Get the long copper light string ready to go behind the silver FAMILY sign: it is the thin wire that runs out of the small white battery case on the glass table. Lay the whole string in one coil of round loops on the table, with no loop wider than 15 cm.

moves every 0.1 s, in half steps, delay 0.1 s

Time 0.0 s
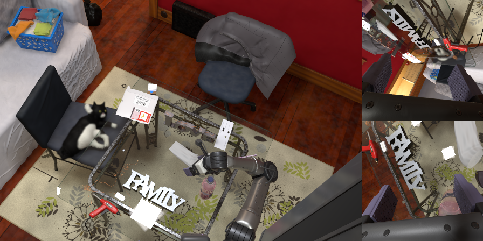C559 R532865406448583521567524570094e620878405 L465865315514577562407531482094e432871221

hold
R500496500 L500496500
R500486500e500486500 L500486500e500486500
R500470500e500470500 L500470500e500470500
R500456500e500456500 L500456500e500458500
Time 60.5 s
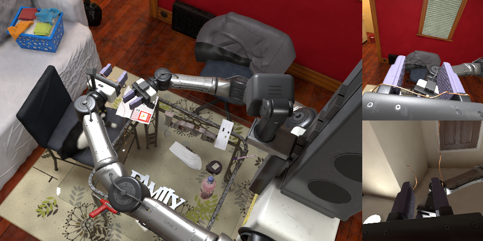C559 R461779434426500432568500426030e575776452 L457735439547500588588499453054e475735327

hold
hold
hold
hold
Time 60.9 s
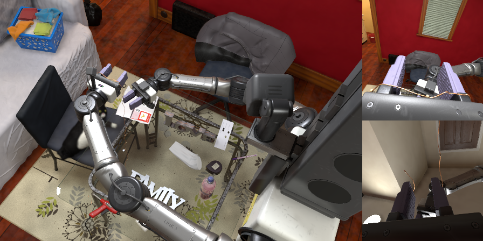C559 R461779434426500432568500426030e575776452 L457735439547500588588499453054e475735327

hold
hold
hold
hold
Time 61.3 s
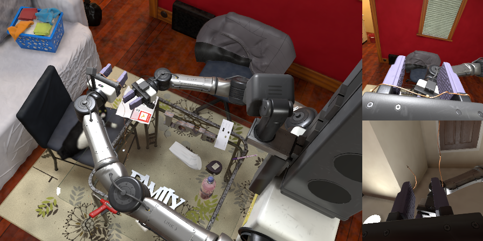C559 R461779434426500432568500426030e575776452 L457735439547500588588499453054e475735327

hold
hold
hold
hold
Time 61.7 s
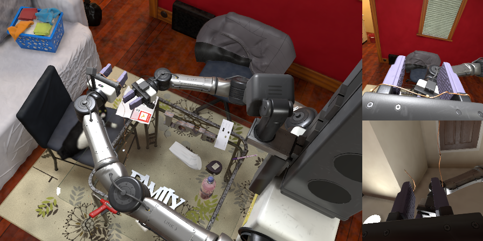C559 R461779434426500432568500426030e575776452 L457735439547500588588499453054e475735327

hold
hold
hold
hold
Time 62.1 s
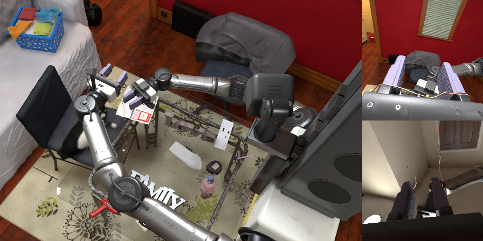C559 R461779434426500432568500426030e575776452 L457735439547500588588499453054e475735327

R492498498
R481498496
R466496491
R453496489
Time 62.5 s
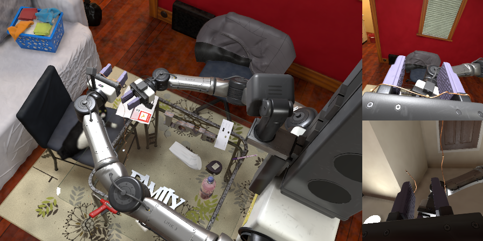C559 R457778433426500432568500426030e571775450 L457735439547500588588499453054e475735328

R452496483
R457498482
R466500480
R473498479
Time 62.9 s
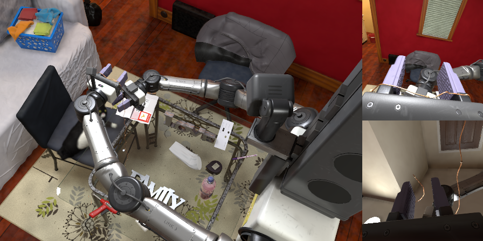C559 R448778429427500432568500427030e562773446 L457735439547500588588499453054e475735328

R480498483
R487500490
hold
hold
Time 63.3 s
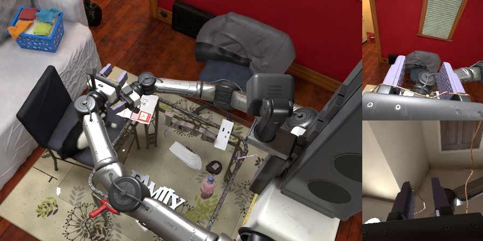C559 R445778427426500432568500426030e559773444 L457735439547500588588499453054e475735328

R500500500501500498470
hold
R500500500500500500500
hold
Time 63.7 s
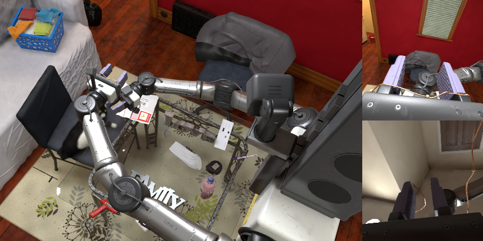C559 R445778427426500432568500426018e559773444 L457735439547500588588499453054e475735327

hold
hold
hold
hold
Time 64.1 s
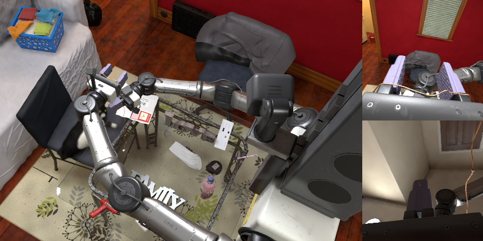C559 R445778427426500432568500426000e559773444 L457735439547500588588499453054e475735327

hold
hold
hold
hold
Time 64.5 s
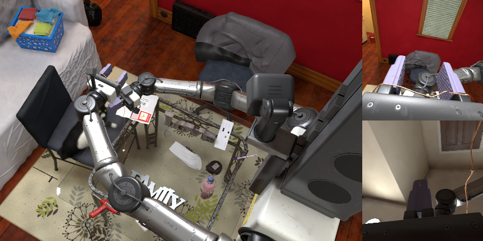C559 R445778427426500432568500426000e559773444 L457735439547500588588499453054e475735327

hold
hold
hold
hold
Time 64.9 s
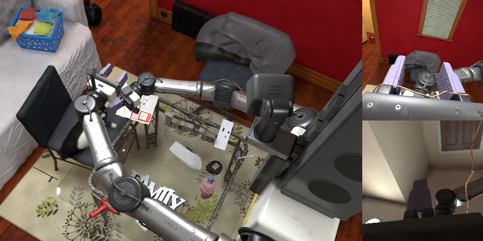C559 R445778427426500432568500426000e559773444 L457735439547500588588499453054e475735327

hold
R501494505502500504500 L500500500501500503500
R501488510508500507500 L499498497502500504500
R502478520515500514500 L500496496505498508500
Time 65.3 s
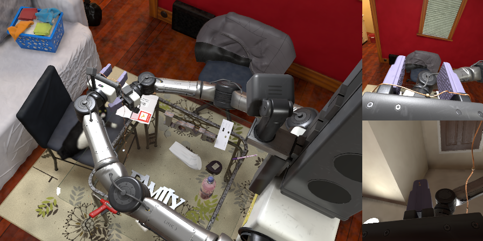C559 R445777428426500432568503426000e559772445 L457735439547500588588501453054e475735327

R504466528523498520500 L501496491506498510500
R506454541531498530500 L500496488508500514500
R507442548537498536500 L499494486510500518500
R507436551542498539500 L498492483511500520500
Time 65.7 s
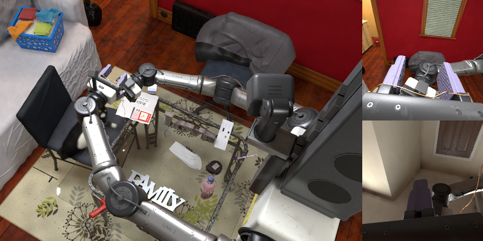C559 R446767435427499431565532431000e559768447 L457734437546500589588512454054e473736323

R507430548544498540500 L500488481512500523500
R507422539545498543500 L501486479514500527500
R508414526545496543500 L502484478516500528500
R508406510545496543500 L501482475517500531500
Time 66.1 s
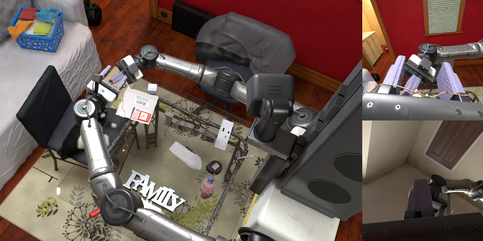C559 R448751443429500430550570449000e558761451 L457731433546500589584533457054e470737318

R507400500542496543500 L501478475517500533500
R508396491542496543500 L502476473518500536500
R509394484544498544500 L503476472520500537500
R508392482544498547500 L501476470522500538500
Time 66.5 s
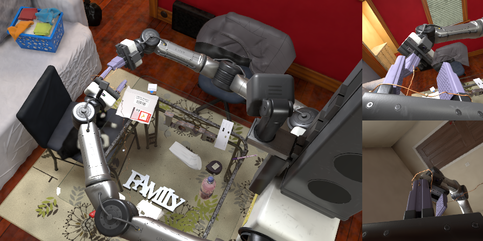C559 R449730442431500428524594476000e557753454 L457726427546500589572559463054e467737311

R509394477543496546500 L501476470522500538500
R508398467541494545500 L500474472520502537500
R508400458541494545500 L500472472520502537500
R508404447538492546500 L500472472520500537500
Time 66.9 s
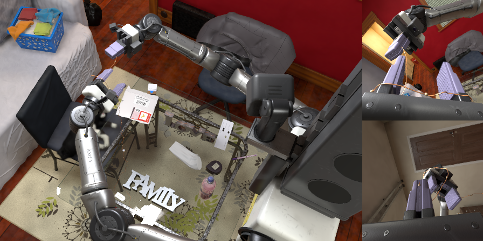C559 R451708436433499425491599507000e554745455 L457721421546500589552581473054e465737305

R509406438537490547500 L499472474520500537500
R508406431537490547500 L499472474520500537500
R510404427539490548500 L499472474520500537500e492490474
R510408427537490547500 L497470473520500537500
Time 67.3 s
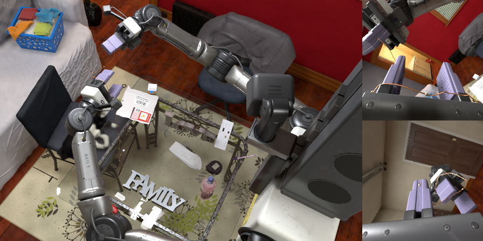C559 R453688422439498421457585531000e548737452 L457715415546500589527595486054e463736300

R509410426535490546500 L497468470519500539500
R510414427534490545500 L497462461522500541500
R512416428532492544500e466454471 L496456451523500544526
R514422429528492540500e467456469 L492452439525500545500
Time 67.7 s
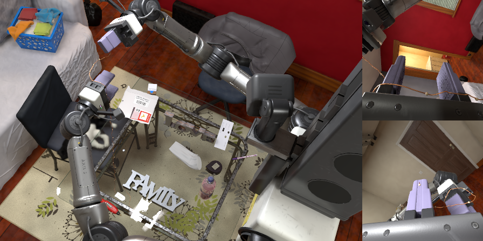C559 R456670407445499416430556545000e540727446 L457707407545500589497600501054e462734294

R514422429524492538500 L491446429525502547500
R516424430521492536500 L490440422525502547500
R517430431520492533500 L490438418525500547500
R517434436519494530500 L493434422525500547500
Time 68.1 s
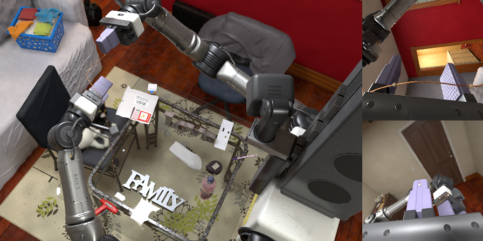C559 R459654392451500413417528547000e535716439 L455695391546500589463591519076e460732282

R517436440516494528500 L498430429525500547500
R514442453512496523500 L507426441525500545500
R513446461510498518500 L512422452521500543500
R513452470508498514500 L518418462521502540500
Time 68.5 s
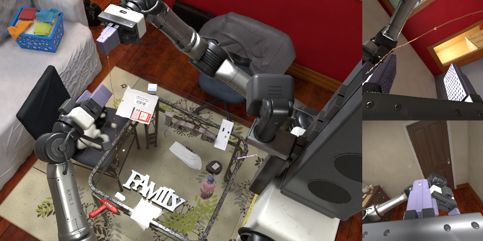C559 R462642381453500412412508547000e532707434 L456680378545500589436570533080e460727276

R511458477506500510500 L519420467520502537500
R510468483503500506500 L521424475519500534500
R508474486503500506500 L523428481517500531500
R503484490 L523440493514500527500
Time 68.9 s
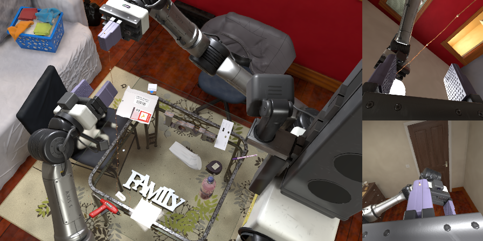C559 R465634377454500411411501546000e532701431 L460663373546500589421546541080e460719276

R503488495501500503500 L525452505511500520500
R501494498 L526466522508500514500
L527480537505500508500
L526490546
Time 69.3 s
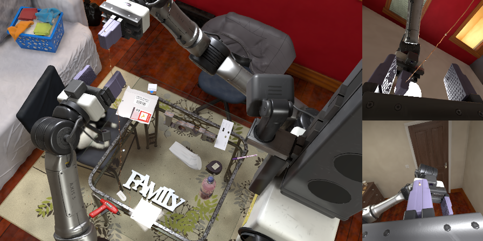C559 R465633376454500411411500546000e532700430 L465656377546500589416534543080e460714281

L527496548500500500474
L521496543
L517498533
L510500522
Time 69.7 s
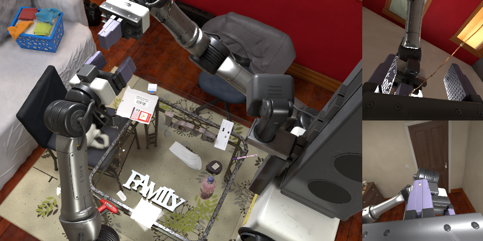C559 R465633376454500411411500546000e532700430 L470655386546500589416534543080e461712287

L506500513
hold
hold
hold
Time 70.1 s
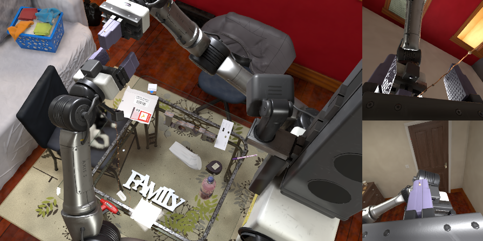C559 R465633376454500411411500546000e532700430 L471655387546500589416534543072e461711288

hold
hold
hold
hold
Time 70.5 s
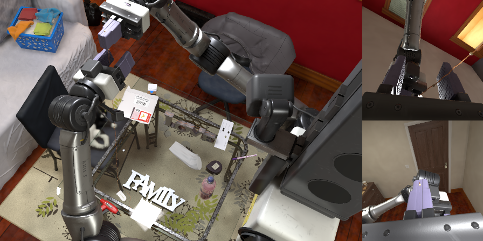C559 R465633376454500411411500546000e532700430 L471655387546500589416534543054e461711288

hold
hold
hold
hold
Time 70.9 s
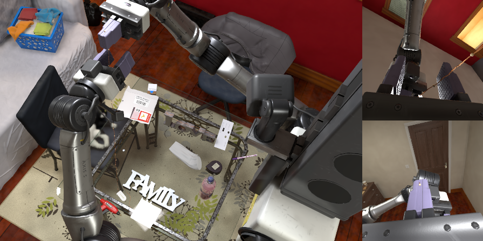C559 R465633376454500411411500546000e532700430 L471655387546500589416534543054e461711288

hold
hold
hold
hold
